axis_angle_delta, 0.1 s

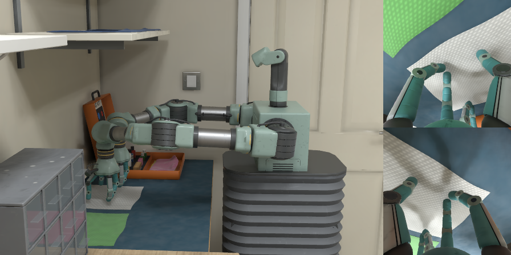R 630 -70 30, 0 0 -100, -100 6 0, 47, tips 0 -71 147, 10 6 147, -10 5 147. L 640 87 31, -1 0 -100, 100 -7 -1, 47, tips 0 70 147, 10 -6 146, -10 -6 146. Base. Camera 264 1723 643, 4 -98 -21, -100 -4 0

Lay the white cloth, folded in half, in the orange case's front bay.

right position: 0.0 0.0 -0.5; rotation: -0.06 0.49 -0.87 0.4; gripper: 4.6; thumb: 0.0 0.1 0.0; index: 0.0 0.0 0.0; middle: 0.0 0.0 0.0
left position: 0.0 -0.1 -0.5; rotation: -0.11 -0.57 -0.81 0.1; thumb: 0.0 0.0 0.0; index: 0.0 0.0 0.0; middle: 0.0 0.0 0.0
